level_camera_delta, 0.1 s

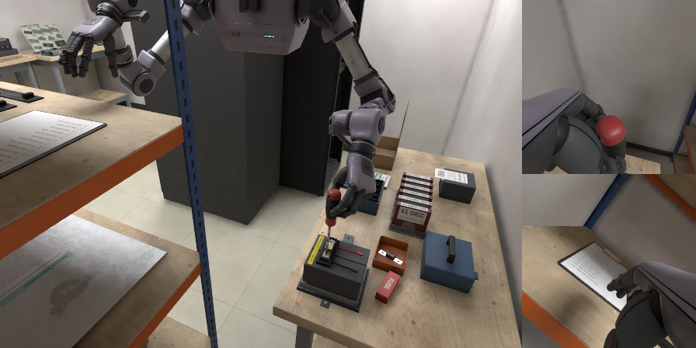R -407 212 832, -11 97 -23, -33 -26 -91, 96, tips 15 -12 123, 26 105 124, 5 106 125, -16 106 122, -40 102 103. L 178 481 639, -47 88 -8, -16 0 99, 24, tips 17 -27 124, 22 -67 125, 5 -65 124, -12 -43 56, -28 -41 51. Base. Camera 755, 0 52 85, 100 0 0

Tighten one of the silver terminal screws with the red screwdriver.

R499500500500500500500 L502503501501549501485t502464485i498521493m500516494r500500500l500500500 B500500500
